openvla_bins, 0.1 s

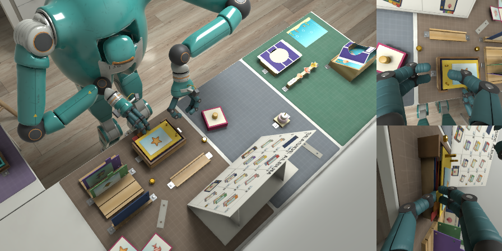R -170 15 1324, 69 72 4, 34 -28 -90, 0, tips 0 -9 145, 12 6 146, -12 5 146. L -13 -37 1260, 7 85 52, -78 37 -51, 29, tips 0 23 130, 12 -23 131, -12 -23 131. Base. Camera 2016, 6 -49 -87

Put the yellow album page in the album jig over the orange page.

128 128 128 128 128 128 0 128 125 128 128 130 128 128 130 128 135 134 128 127 138 131 68 128 128 128 128 128 128 128 128 128 128 128 128
